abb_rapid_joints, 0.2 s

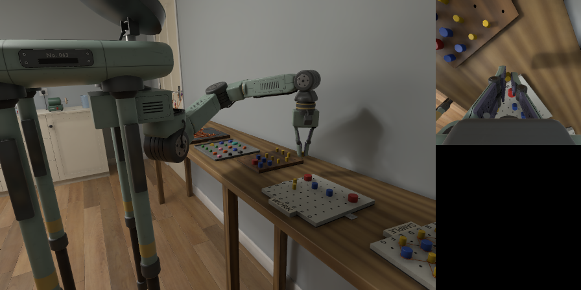R joints -38 108 78 102 70 98 61, 680 -133 91, -1 1 -100, 78 -62 -1, 9. Torso joints 582. Base. Camera 6 -788 383, 44 86 -28, 88 -46 -4
MoveAbsJ [-37.7,108.0,78.1,102.1,69.5,98.0,60.9], vmax, fine, tool0;
g_MoveTo 9.4;
Set_torso [581.7];
Set_base [0.0,0.0,0.0];

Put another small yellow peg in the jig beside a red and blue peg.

MoveAbsJ [-31.4,108.7,79.4,100.4,69.3,96.9,56.6], vmax, fine, tool0;
g_MoveTo 0.4;
Set_base [-0.1,-0.2,0.0];
